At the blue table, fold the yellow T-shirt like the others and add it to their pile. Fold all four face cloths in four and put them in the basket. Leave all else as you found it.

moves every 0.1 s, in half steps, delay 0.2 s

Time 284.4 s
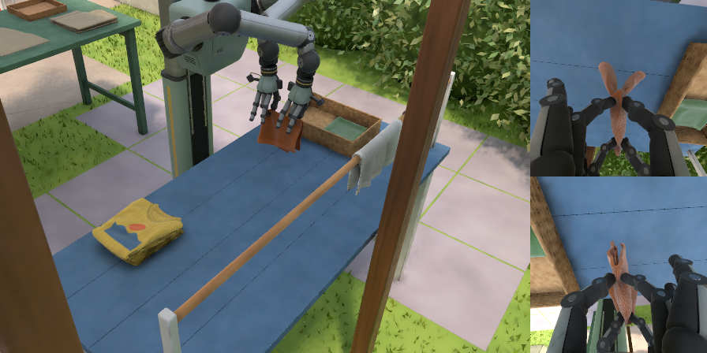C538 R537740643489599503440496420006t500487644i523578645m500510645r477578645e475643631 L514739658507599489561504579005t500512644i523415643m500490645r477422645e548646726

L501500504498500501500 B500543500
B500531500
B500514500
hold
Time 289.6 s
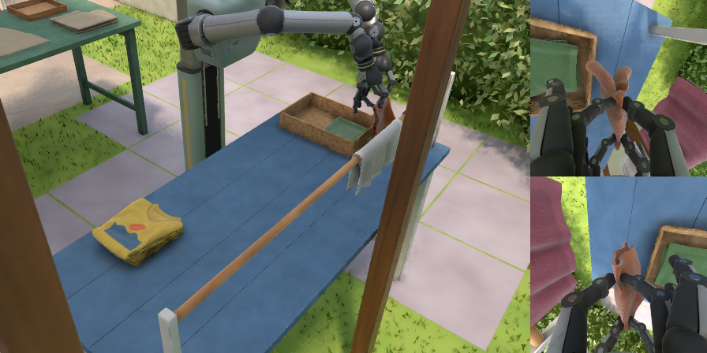C538 R610732653538591484421541545004t500487644i523578645m500509644r477578645e509658664 L622730678525590465579460453004t500512644i523415643m500490644r477422645e581648773

R511516498503512491500 L522518490502512492500e507526485
R508516497503512493500 L518514490502510492500e508526490
R505514497501510494500 L513514494503508493500m500515494e502516489
R503510498501506494500 L508510494501508494500
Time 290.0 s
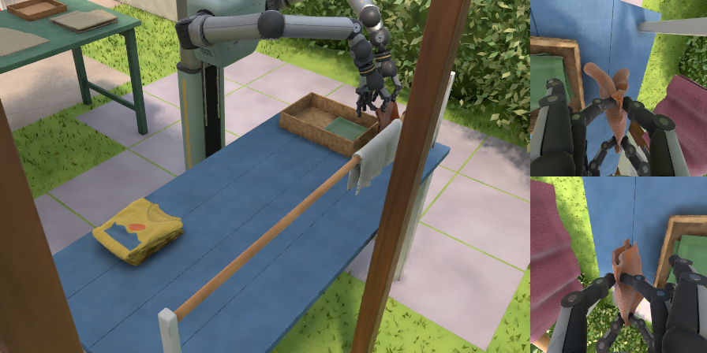C538 R613735652541589482428544554004t500487644i523578645m500509644r477578645e509662663 L628734676527589464572456446004t500512644i523415643m500490644r477422645e582653770

R501508497502504496500 L507510495501506497500
R499506498501504497500 L505506497501504497500
R498504501 L502504499
R498502501
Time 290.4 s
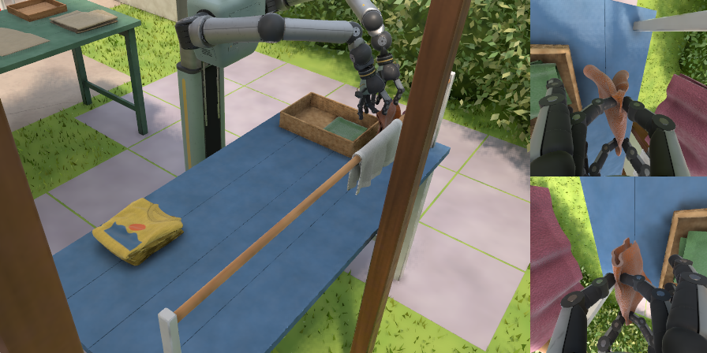C538 R614737652543588481432545557004t500487644i523578645m500509644r477578645e509663662 L630736674528589464568455442004t500512644i523415643m500490645r477422645e582654769

hold
L497500499
hold
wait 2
R496500501
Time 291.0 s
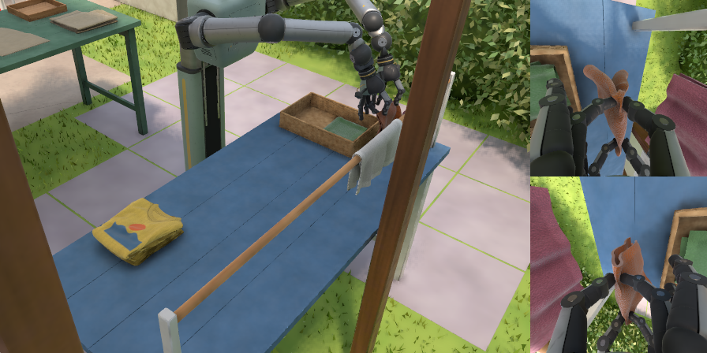C538 R614737652543588481432546557004t500487644i523578645m500509644r477578645e509663662 L630736674528589464568455442004t500512644i523415643m500490645r477422645e582654768

hold
hold
hold
hold
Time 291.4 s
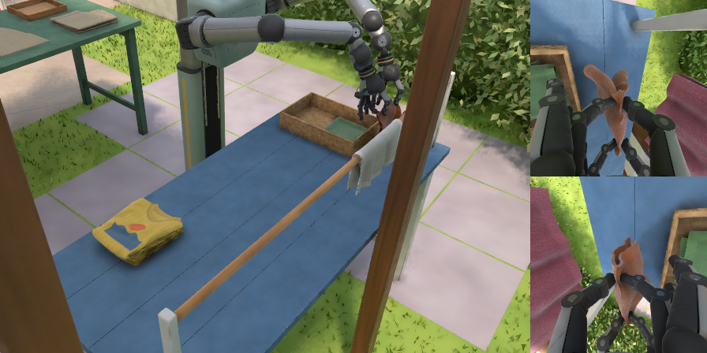C538 R614737652543588481432546557004t500487644i523578645m500509644r477578645e509663661 L630736674528589464568455442004t500512644i523415643m500490645r477422645e582654768

hold
hold
hold
hold
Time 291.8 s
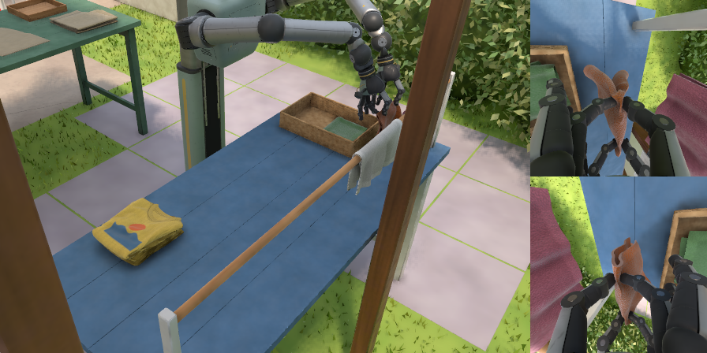C538 R614737652543588481432546557004t500487644i523578645m500509644r477578645e509663662 L630736674528589464568455442004t500512644i523415642m500490645r477422645e582654768

hold
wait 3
R497502499 L498502501
hold
R497506499 L500506500
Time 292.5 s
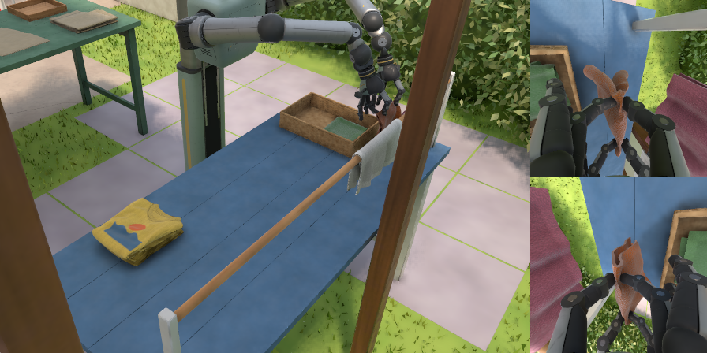C538 R614737652543588481432546557004t500487644i523578645m500509644r477578645e509663661 L630736674528589464568455442004t500512644i523415642m500490645r477422645e582654768

R499510498501500502500 L500508500501500502500
R499512498 L499512498
R500516500501500502500 L499516498
R497520499 L497520499501500502500
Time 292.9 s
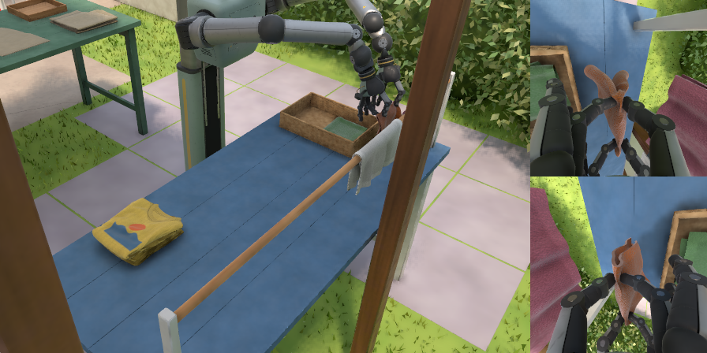C538 R614739651542589481431545557004t500487644i523578645m500509644r477578645e510664662 L630738674528589464568456442004t500512644i523415642m500490645r477422645e582656767

R498522501502500503500 L498522501
R496522501 L497524502502500503500
R492526506504500502500 L492526506
R487528509504500502500 L486526507504500502500
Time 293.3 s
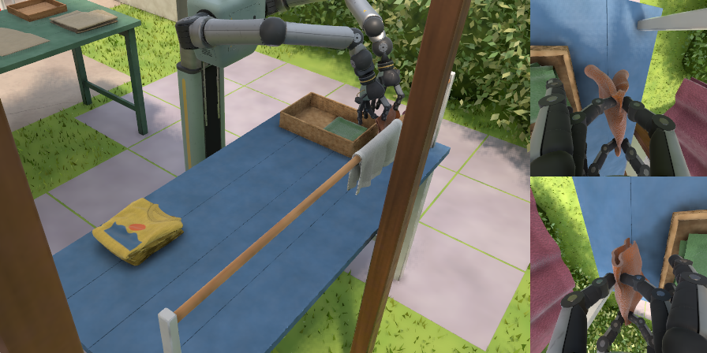C538 R614744651540590483430542558004t500487644i523578645m500509644r477578645e511667663 L630743674526590465569458441004t500512644i523415642m500490645r477422645e583658766

R481526511502500503500 L481526511504498502500
R474522515502500503500 L477524516502498503500
R472520519503500505500 L473520521503500505500
R467516523503500505500 L467516523503500505500
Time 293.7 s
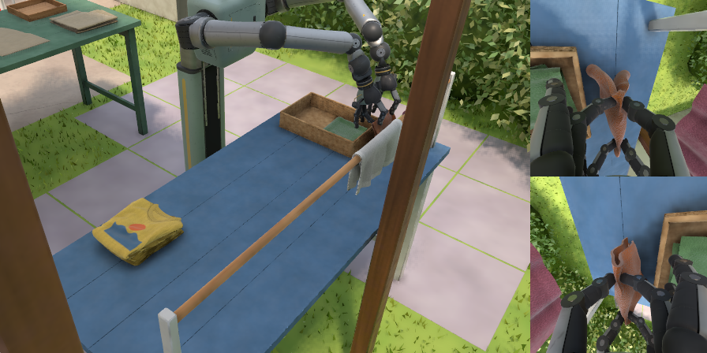C538 R610749654538591485429540559004t500488644i523578645m500509644r477578645e510669660 L627748676524591468570460441004t500512644i523415642m500490645r477422645e584660767

R465512524503500505500 L465512524503498505500m500515493
R465510524503498505500 L465508524503498505500
R465508524503498505500 L465506524503500505500
R464506525503500505500 L467506525503500505500
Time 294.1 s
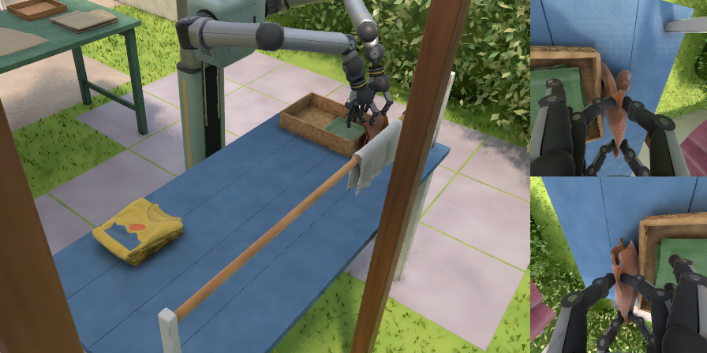C538 R604752659535593487428536559004t500488644i523578645m500509644r477578645e507668656 L620751681521593470572465441004t500512644i523415642m500490645r477422645e585659771

R464506525503500505500 L467506525503500505500e500490514
R465506524503500505500 L467506525503498505500
R465506524503500505500 L464506525503498505500
R465504524503500505500e493490493 L464506525503500505500
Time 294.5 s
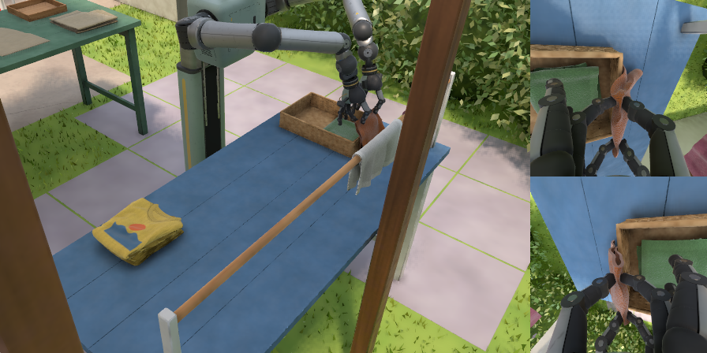C538 R596754664532594489426532560004t500488644i523578645m500509644r477578645e504668652 L613752687518594473574469441004t500512644i523415642m500490645r477422645e585658775

R465506527503498505500 L465506524503500505500
R465508527503498505500 L467508525503498505500
R464510525505500507500 L464510525503498505500
R465512524505500507500 L465510524503500505500
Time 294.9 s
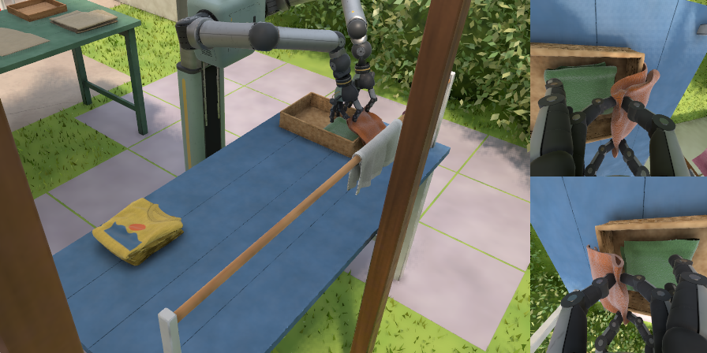C538 R589755670529595492425528560004t500488644i523578645m500509645r477578645e502666650 L606754692515596475576472441004t500511644i523415642m500490645r477422645e586657779

R465514524503500505500t500510496 L468512524503500505500
R467516523503500505500 L468516524505500504500
R469518522503500505500 L469518522505498504500
R470522520503498505500 L470522520503498505500
